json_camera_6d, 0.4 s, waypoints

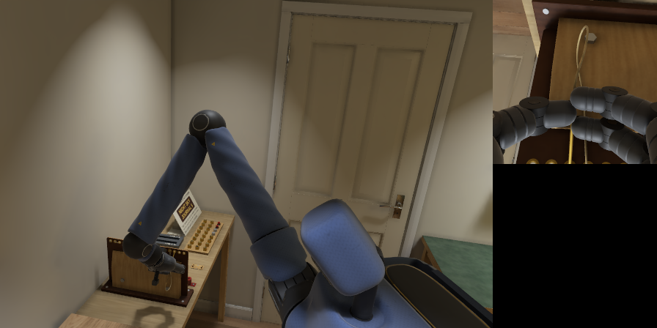R -304 419 1449, 7 45 89, -98 -13 14, 0, tips 0 -10 158, 15 5 159, -15 8 160. Base. Camera 1073, 7 -94 -33
{"arm": {"position": [-0.304, 0.419, 1.449], "rotation": [-0.177, 0.882, -0.437, -0.982, -0.126, 0.142], "gripper": 0.000, "thumb": [0.000, -0.010, 0.158], "index": [0.015, 0.005, 0.159], "middle": [-0.015, 0.008, 0.160]}, "base": [0.000, 0.000, 0.000]}

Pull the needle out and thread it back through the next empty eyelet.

{"arm": {"position": [-0.304, 0.407, 1.442], "rotation": [-0.175, 0.899, -0.402, -0.982, -0.128, 0.141], "gripper": 0.000, "thumb": [0.000, -0.008, 0.157], "index": [0.015, 0.005, 0.159], "middle": [-0.015, 0.004, 0.159]}, "base": [0.000, 0.000, 0.000]}
